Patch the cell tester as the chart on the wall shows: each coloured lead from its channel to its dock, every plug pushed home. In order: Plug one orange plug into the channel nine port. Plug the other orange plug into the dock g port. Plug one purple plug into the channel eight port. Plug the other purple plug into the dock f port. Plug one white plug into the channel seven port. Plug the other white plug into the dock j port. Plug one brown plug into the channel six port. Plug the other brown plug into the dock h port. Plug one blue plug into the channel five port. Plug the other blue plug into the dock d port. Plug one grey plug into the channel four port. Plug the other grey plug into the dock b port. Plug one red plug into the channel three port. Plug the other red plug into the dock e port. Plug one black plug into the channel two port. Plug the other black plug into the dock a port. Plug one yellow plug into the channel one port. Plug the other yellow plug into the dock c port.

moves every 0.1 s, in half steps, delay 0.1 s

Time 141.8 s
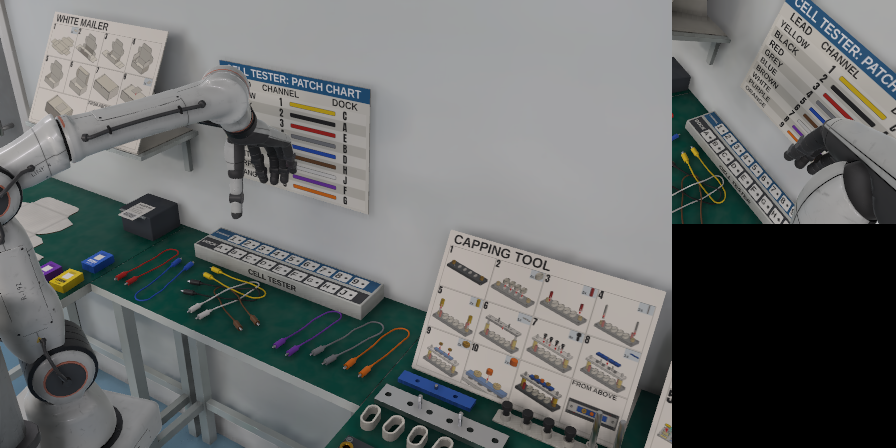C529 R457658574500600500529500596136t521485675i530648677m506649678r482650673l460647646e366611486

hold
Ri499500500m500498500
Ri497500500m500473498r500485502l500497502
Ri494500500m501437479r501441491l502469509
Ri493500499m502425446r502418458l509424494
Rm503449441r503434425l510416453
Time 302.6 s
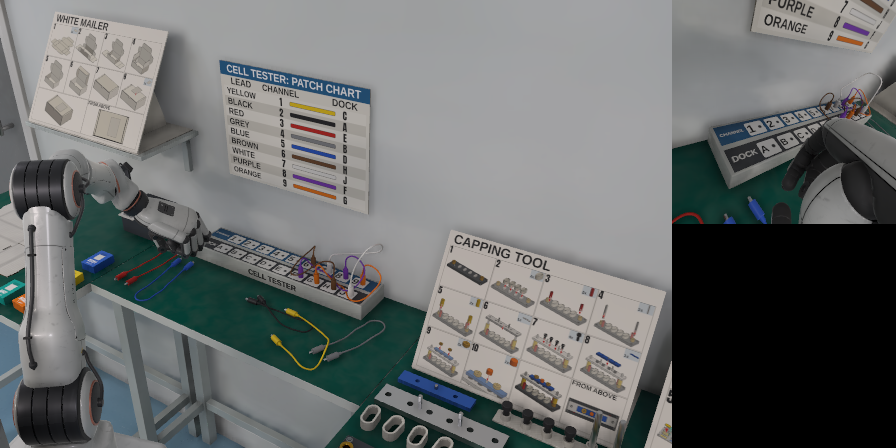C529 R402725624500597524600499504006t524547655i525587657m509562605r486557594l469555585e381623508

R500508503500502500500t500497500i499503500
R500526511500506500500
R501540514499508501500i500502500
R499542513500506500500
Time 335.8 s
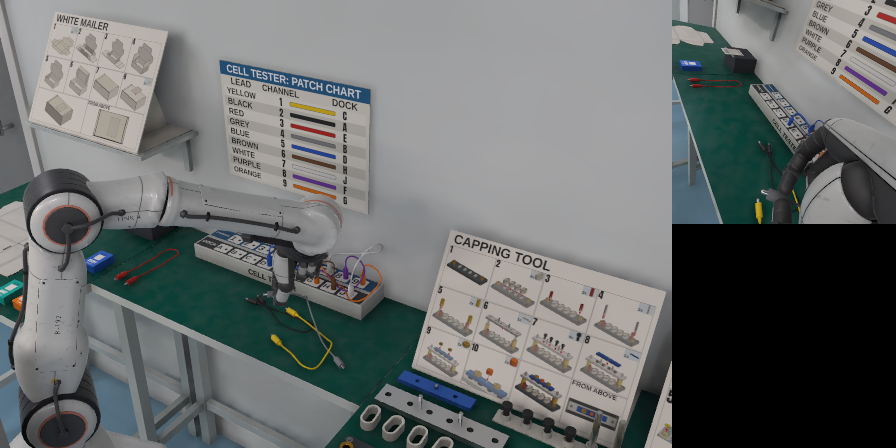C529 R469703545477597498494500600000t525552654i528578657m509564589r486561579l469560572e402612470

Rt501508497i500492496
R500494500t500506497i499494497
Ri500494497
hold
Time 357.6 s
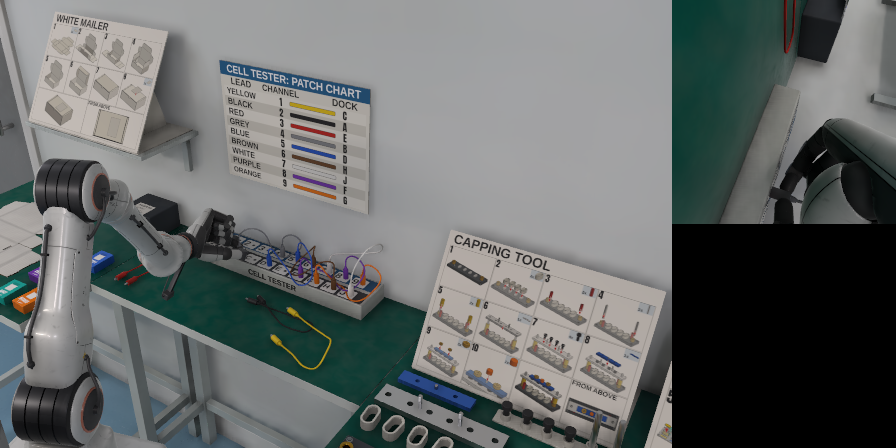C529 R440727631583540538460496592000t523553654i526580657m509564589r486561579l469559572e392622506

hold
Rt504514493i503485492
R500514494t502507497i502492496
R501508496t501500500i500499500
R503504497t501499500i500501500
R501500499t501498500i500501500
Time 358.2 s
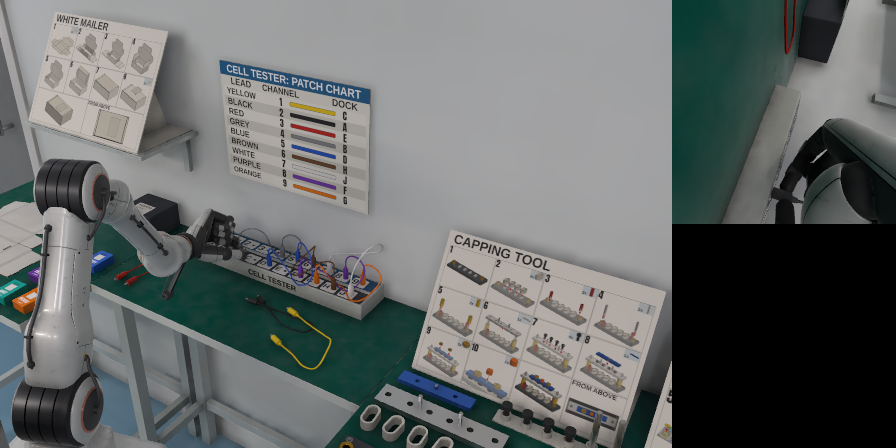C529 R439727631583541538460496592000t521552654i526581657m509564589r486561579l469559572e392622506

R497496497t500498500i500501499
R490494493500500500500t500497500i500502499
R467492483498496509500t500497500i499503499
R444488472495494520500t500499500i499503500m500500501r500500501l500500501
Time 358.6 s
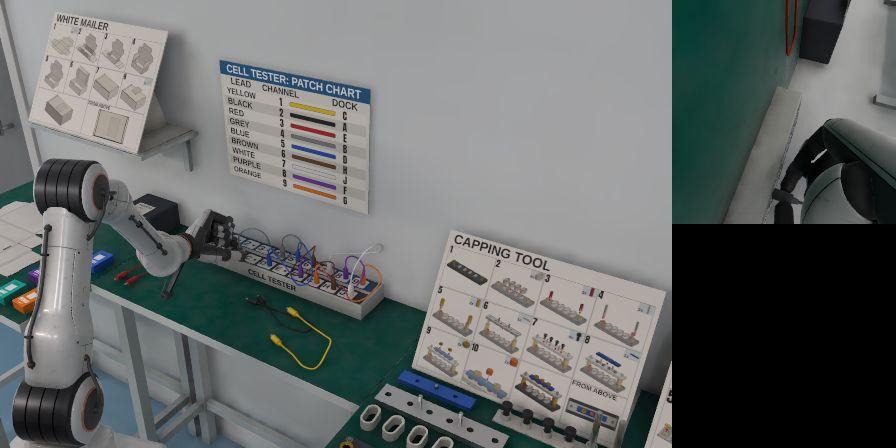C529 R439727631583541537460497592003t522549654i526583657m509564589r486561579l469559572e392622506

R426478465491494536500t501499500m500499507r500499502l500499502
R422474466488496549500t502499500i500501500m500499508r500497508l501497507
R427472473486498553500m499500508r500498505l501498505
R440478480485498552500m499500508r500498508l501498507
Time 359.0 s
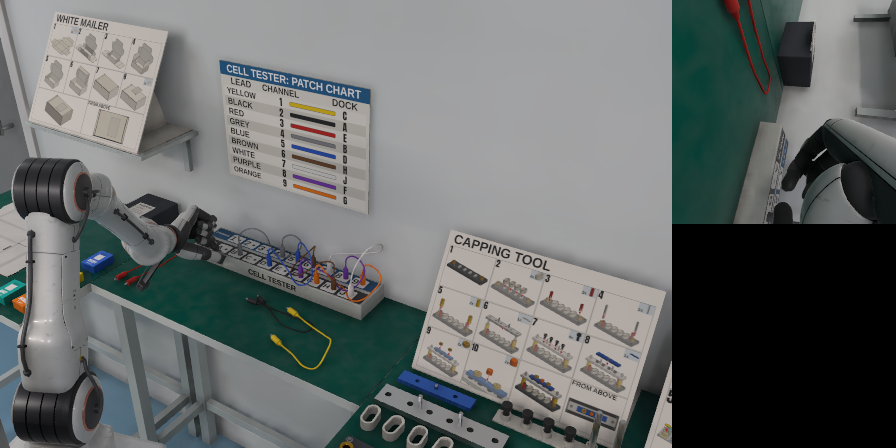C529 R423725624570561538458493590006t523547654i525586657m509563595r486560583l469558575e389616493

R453482486486500544500t500500501m500500503r500499507l501499506
R463484490489500536500m500500503r500499506l501499505
R470486497491498527500m500500503
R480488495492500520500
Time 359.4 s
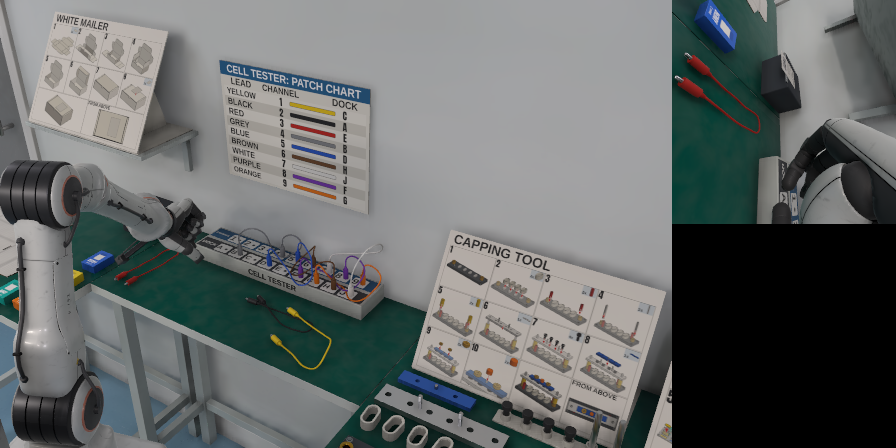C529 R412723621549582531460489591007t524547655i525587657m509563601r486558592l469556583e388613486

R484492494492500517500m500500502r500500501
R484492496492500517500m500499502
R473490497488500527500
R457488496482500540500
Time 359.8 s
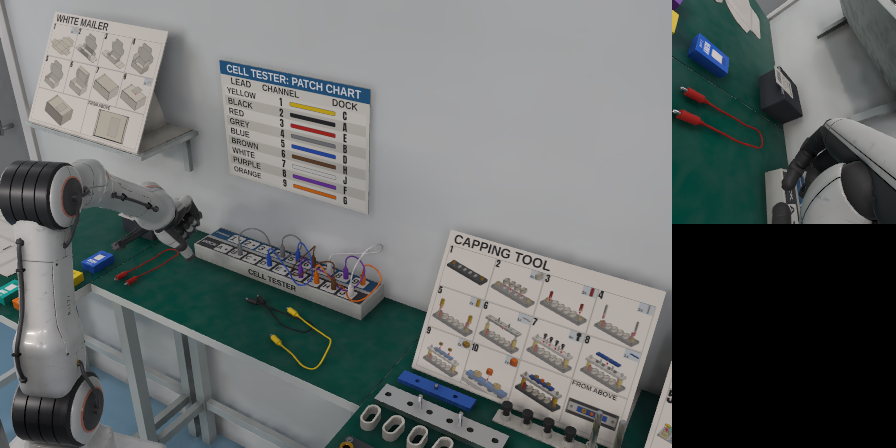C529 R406721620534590526462488592006t524547655i525587657m509562604r486557594l470555584e389613485

R445488498475498548500
R438492500471496552500
R436500504469494551500
R434506507471494546500
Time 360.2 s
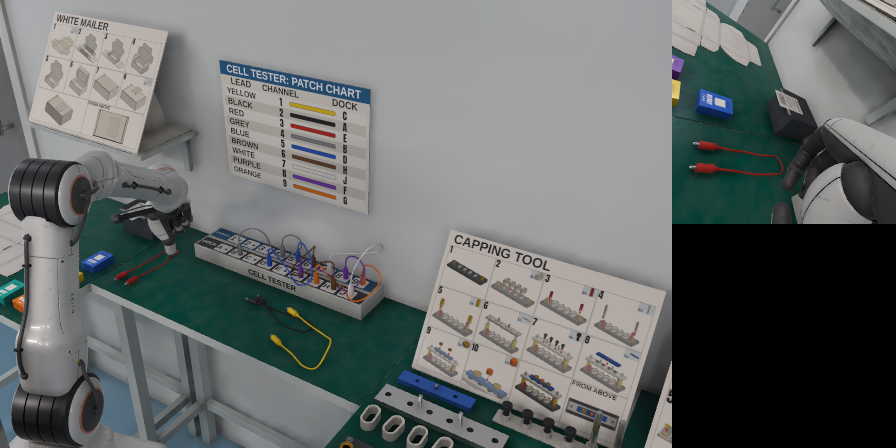C529 R393720618502600509464493593006t524547655i525587657m509562605r486557594l470555584e391615491

R438518505477492533500
R450526501487492518500
R470518497
R489506498
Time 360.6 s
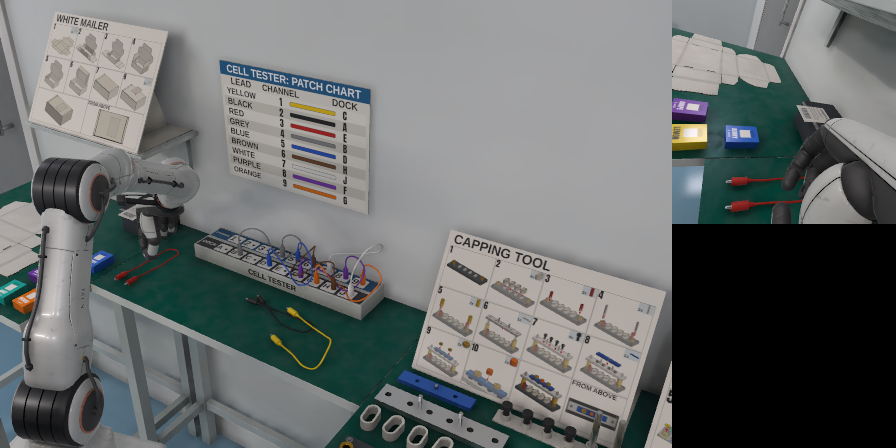C529 R379724618479597491460500591006t524547655i525587657m509562605r486557594l470555584e393620502

R499498499501500501500
hold
R501500499t501498500i500501500
R491514492496500510500t500496500i499503500
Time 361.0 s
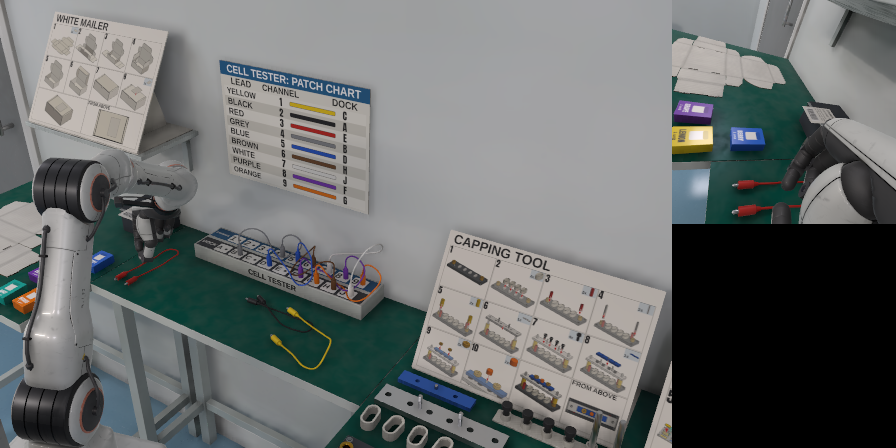C529 R377725618478597490459500591006t524547655i525587657m509562605r486557594l470555584e393620503

R478534485492498520500t500497500
R475548485490498523500
R481548488491498522500
R488542492492498520500
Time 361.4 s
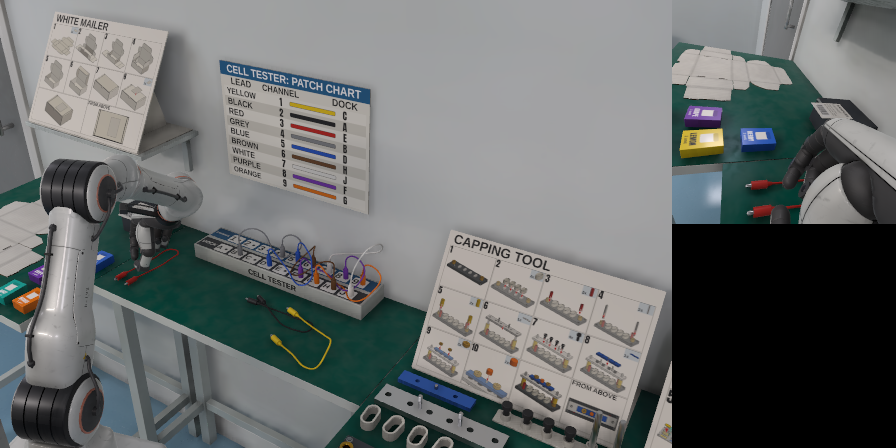C529 R373731616468593485458500591011t524544655i525590657m509562605r486557594l470555584e395623508

R494540495495498517500
R498536496496500510500
R498528496
R500516497
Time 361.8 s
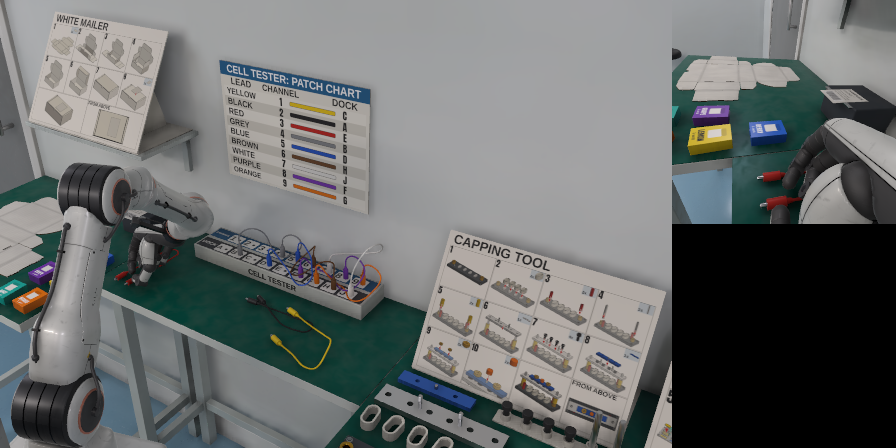C529 R371740615458588480457500590011t524544655i525590657m509562605r486557594l470555584e398628515

R500506497
hold
hold
Rt500506500i501495500
R500498497
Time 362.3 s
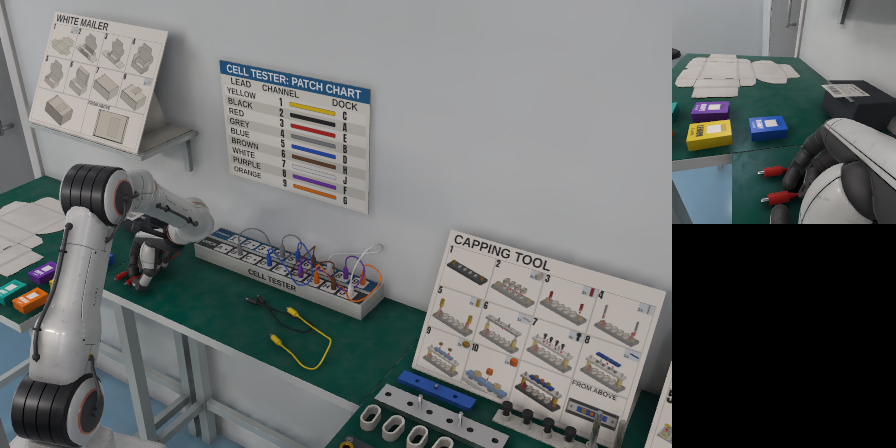C529 R370742614457588480457500590011t525544655i525590657m509562605r486557594l470555584e398629516

Ri501495500
Ri500495500
Rt499502500i500495500
Ri500495500
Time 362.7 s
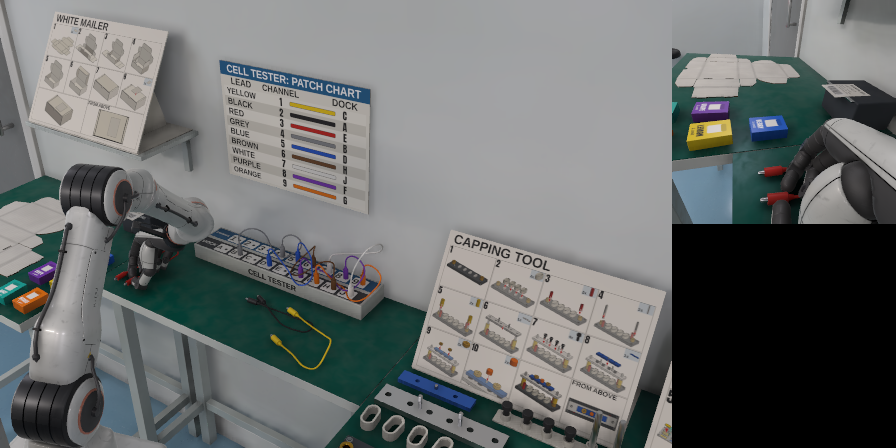C529 R370742614458588480457500590002t525550655i526584657m509562605r486557594l470555584e398629515

Rt500503500i500499500
Rt501502498i501497498m500500499r500500499
Rt501506496i502493495m500500496r500500496l501501497
Rt501507496i502491495m500500495l501501496
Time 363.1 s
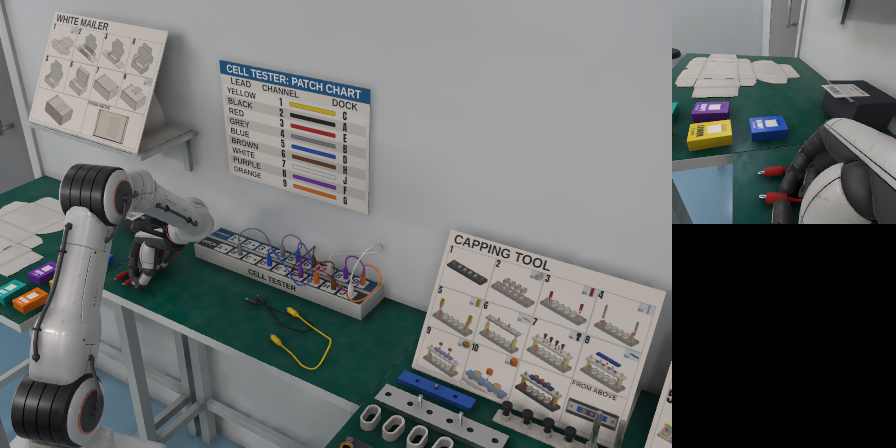C529 R370742614458588480457500590000t525551655i526581657m509561605r486557593l470555584e398629515

Rt500503499i500496499m500500495r500500496l501501496
Rm500500495r500500496l501501496
R501494499m500500496r500500496
R501490499t500504499m500500496r500501496l500501497
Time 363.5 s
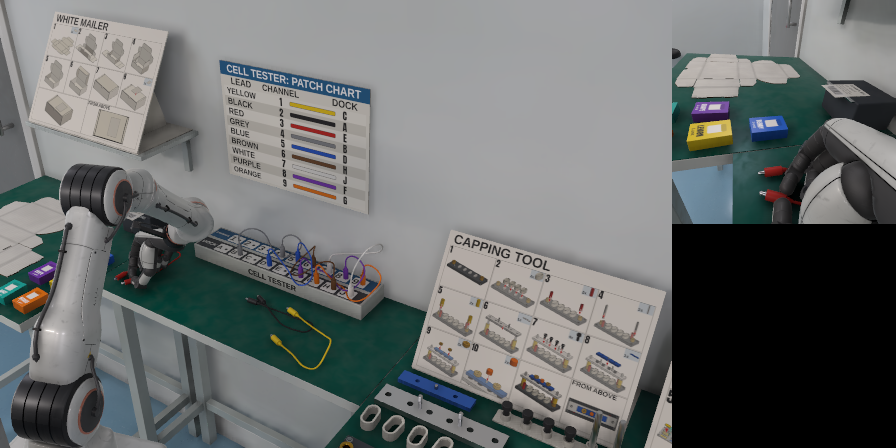C529 R370742614458588480457500590000t525552654i526579656m509562598r486557588l470557579e398629515

R501476499i501496499m500500496r500501496l500501497
R500466497m500500496r500501496l500501497
R500462497t501505498i501495498m500501496r499501496l500501497
R499466499
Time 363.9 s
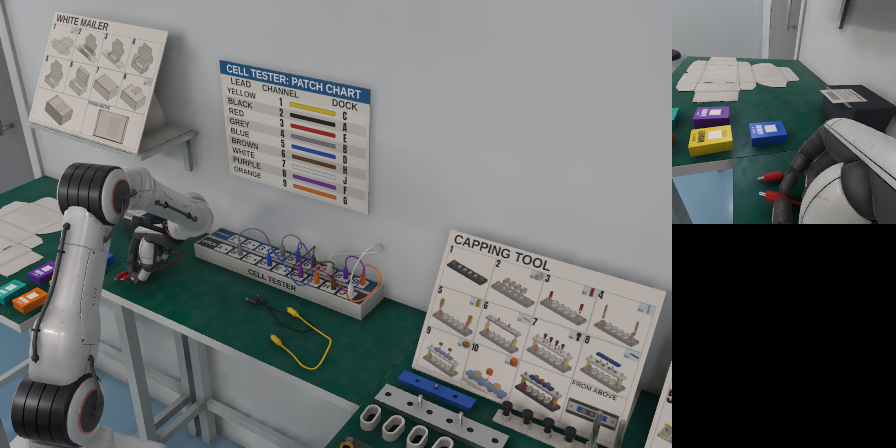C529 R370738614458588480457500590000t525552654i526579657m509562593r486558583l470558575e397627514

R501478499m500502498r499502498l500501498
hold
hold
hold
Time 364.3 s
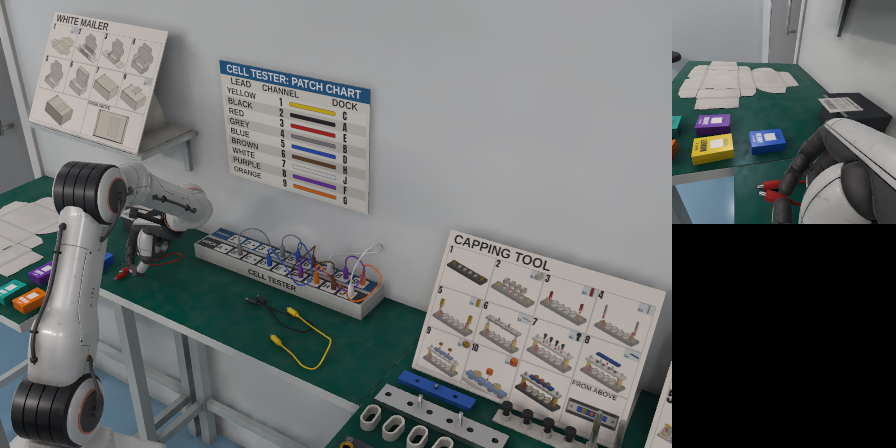C529 R370733614458588480457500590000t525552654i526579657m509564589r485560580l469560572e397626512

R507466493506500500500t501507497i501494497r500501499
R516430485511502497500
R535400483518506492500t501508497
R553396484523510484500
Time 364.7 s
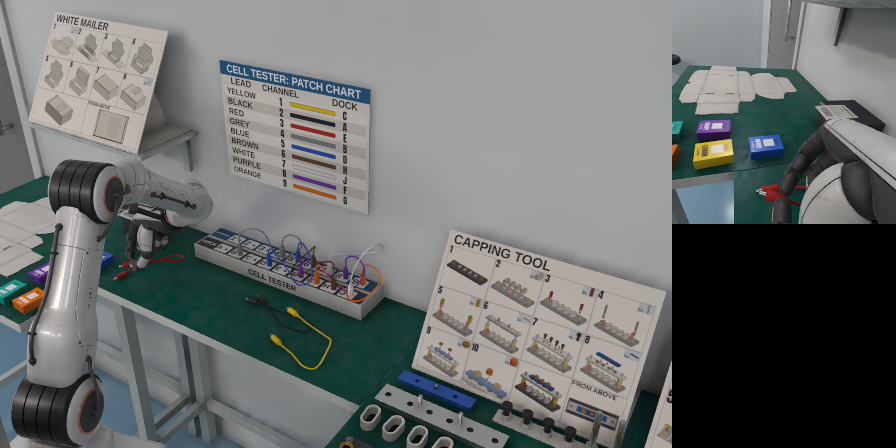C529 R372726613458589484458496591000t525552654i526579657m509564589r486561579l469560572e396623506

R576414491531512469500t500509496i501492496
R591444499534512455500t501510495i502490495
R591464505532512448500t501511494i502489494
R585470505530510444500t501513494i502488494
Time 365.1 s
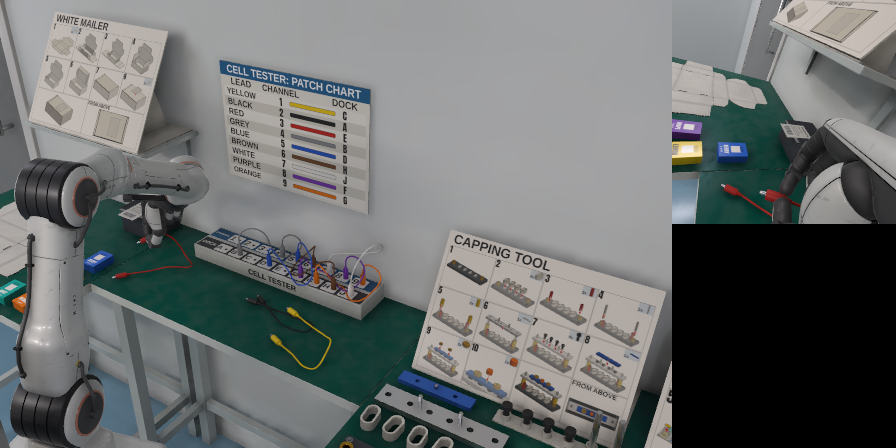C529 R389709613478597508464484592000t525552655i526579657m509564589r486561579l469560572e393614487

R578474504529510442500t501514493i502487493
R574476506527510441500
R568480506522508444500
R561482505518508451500
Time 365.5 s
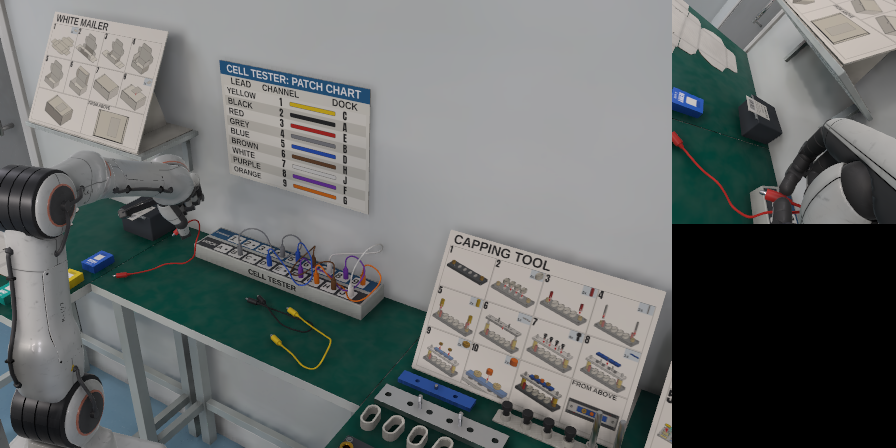C529 R408703616519593530463479590000t525553655i526579657m509564589r486561579l469560572e389611475

R555486505515508457500
R551488507513508460500
R553490508511508461500
R556492511511508461500
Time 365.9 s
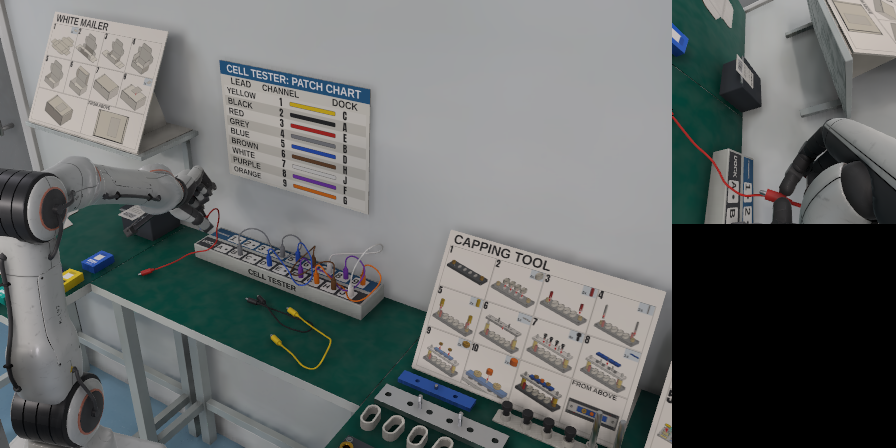C529 R422698618549578538461480590000t525553655i526579657m509564589r486561579l469560572e387611472

R572500523511510453500
R583508536509510449500
R590524553507512449500
R584540562503510456500
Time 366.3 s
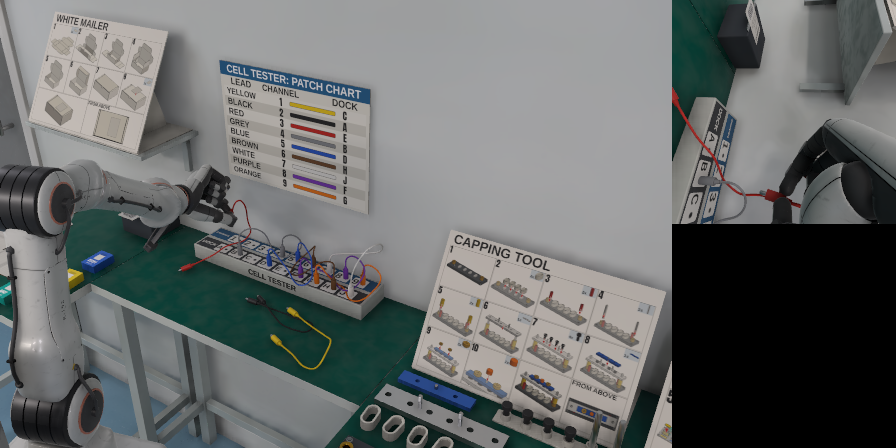C529 R439697624574555539462486591000t525553655i526579657m509564589r486561579l469560572e389612479

R560570547495508473500
R535590527490504488500
R513582509490500496500
R503564503492500500500
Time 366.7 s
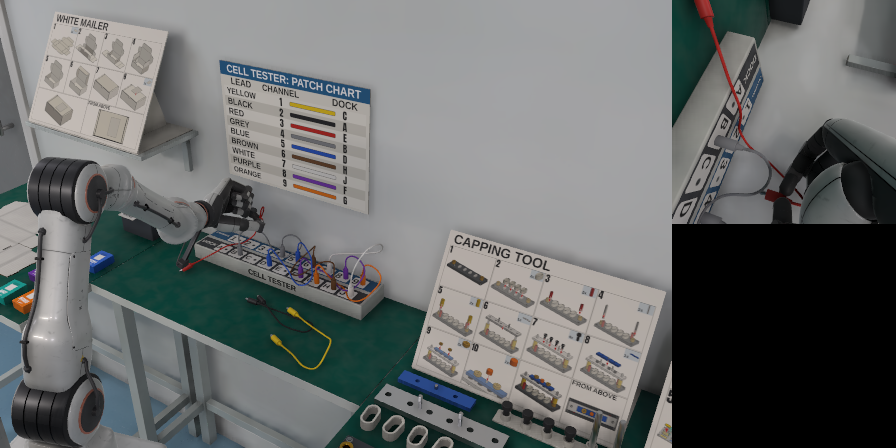C529 R453710634586540533465497594000t525553655i526579657m509564589r486561579l469560572e394619500

R499536499i503485492
Rt501511495i502489494m500500499
Rt500507497i501493497r500501499
hold
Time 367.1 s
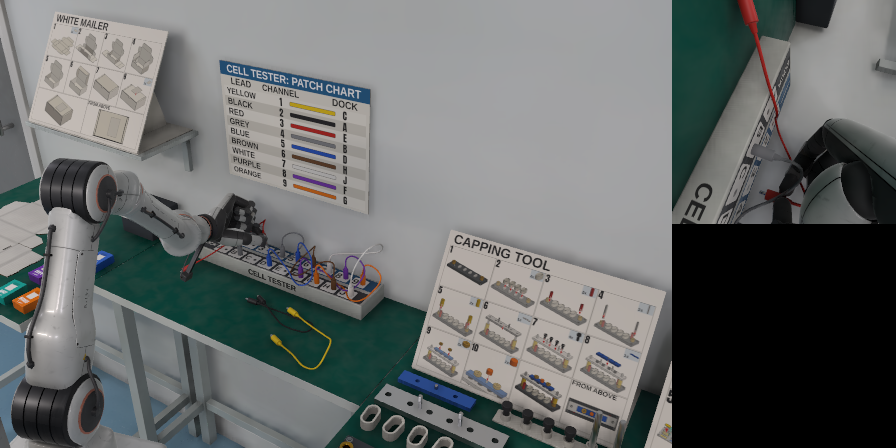C529 R453719634586541531466500594000t525552655i526579657m509564589r486561579l469560572e395622505

R501500499r500501500
hold
hold
R502508504
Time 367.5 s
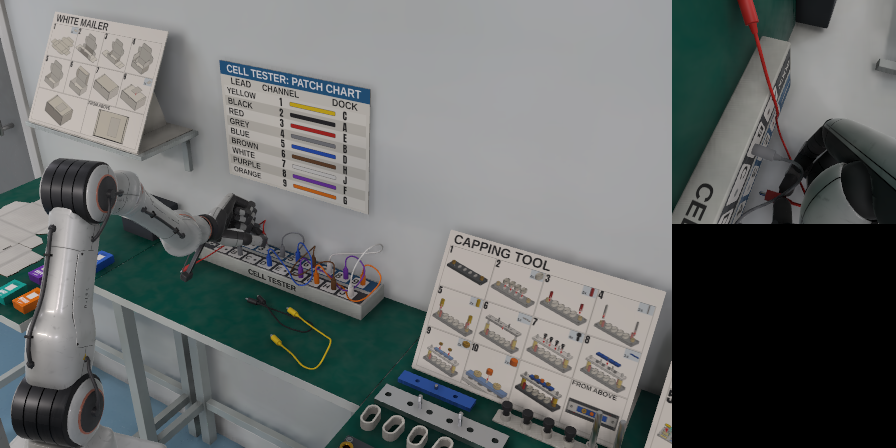C529 R453719634586541532465500594000t525552655i526579657m509564588r486562579l469560572e395622505

R505520510
R506520508
R503510503
R503500500
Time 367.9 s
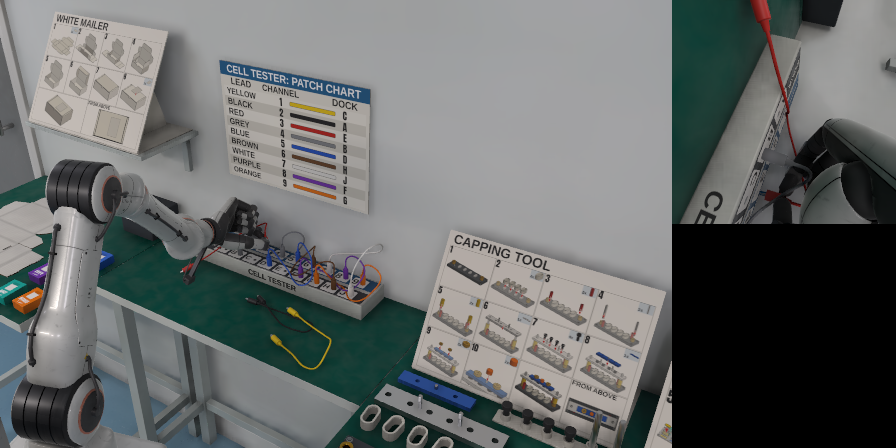C529 R454723636586541531466500594000t525552655i526579657m509564588r486562579l469560572e396623508

R504498501
R504498501
R501500499
R501502499
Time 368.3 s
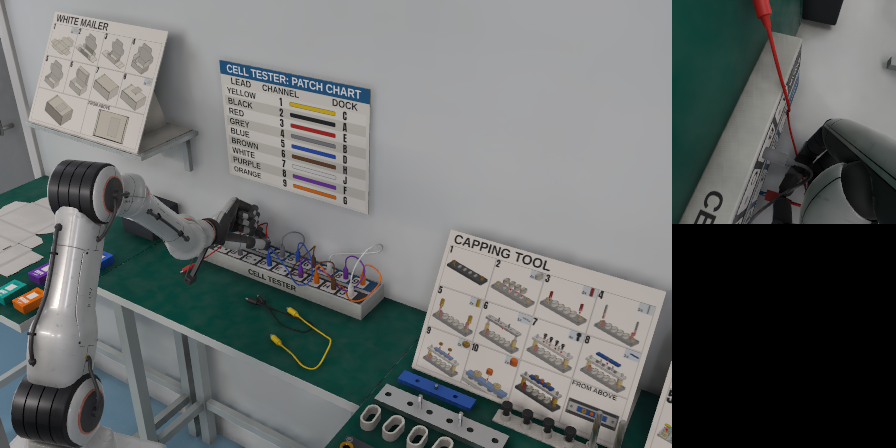C529 R455723636586541532465500594000t525552655i526579657m509564588r486562579l469560572e396624508

R501506499
R501506499
R500506497
R500506497t501508496i502491495
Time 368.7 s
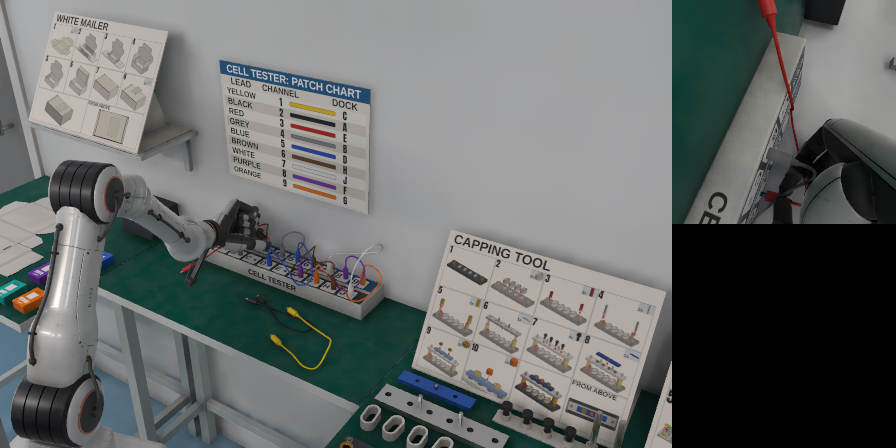C529 R455724636586541532465500594000t524552655i526579657m509564588r486562579l469560572e397624509

Rt502510496i502490495m500500501
Rt502511495i502489494
Rt502513494i502487493
Rt502515493i503486492
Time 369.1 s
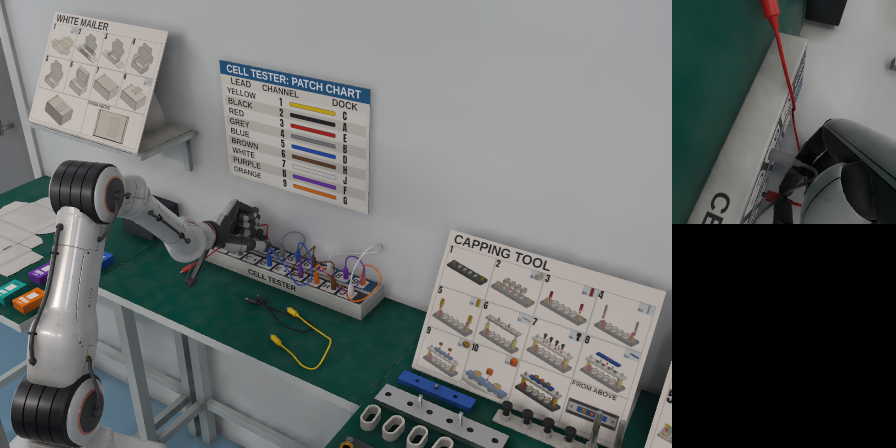C529 R455724636586541532465500594000t524552655i526579657m509564589r486562579l469560572e397624509

R501502496503502503500t502514493
R503502494507504504500
R501504496509504502500t502513494i502487493
R503506497
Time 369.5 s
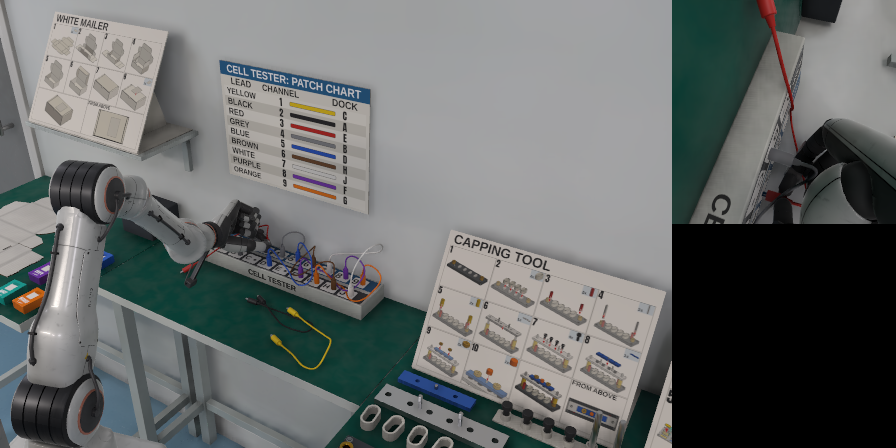C529 R455724636586541532467496594000t524552655i526579657m509564589r486562579l469560572e397624509

R501510496
R501514496
R500518497
R500522497
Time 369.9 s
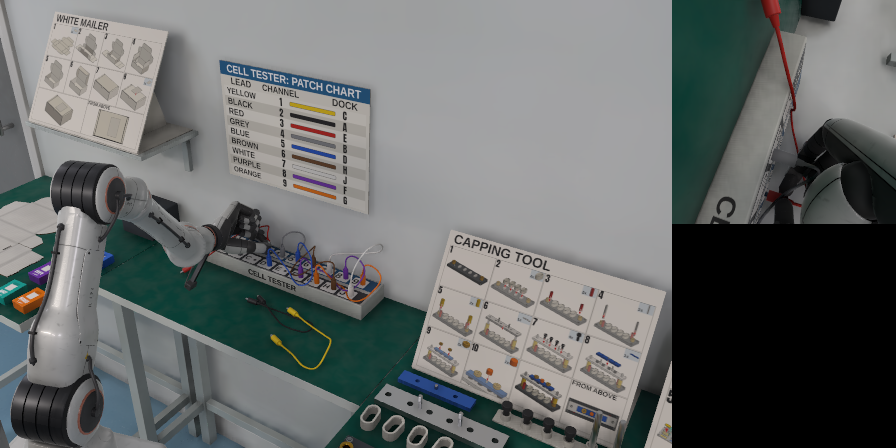C529 R455725636586540532467495594000t522553655i526579657m509564589r486562579l469560572e397625510

R500522494
R500518494
R501518496
hold
